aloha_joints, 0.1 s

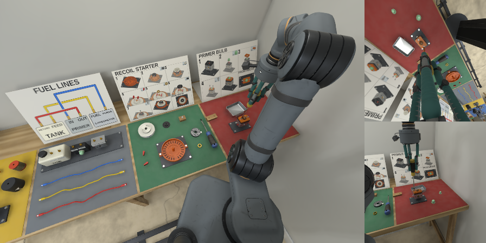R joints -18 20 16 96 -23 81 21, 549 33 248, -1 0 -100, -73 -69 1, 31. Torso joints 832. Camera 6 192 772, 51 18 -84, 33 -94 0
[-0.311, 0.354, 0.273, 1.674, -0.409, 1.421, 0.365, 0.24, 0.832]

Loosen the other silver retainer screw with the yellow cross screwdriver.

[-0.380, 0.458, 0.283, 1.656, -0.414, 1.430, 0.850, 0.12, 0.832]
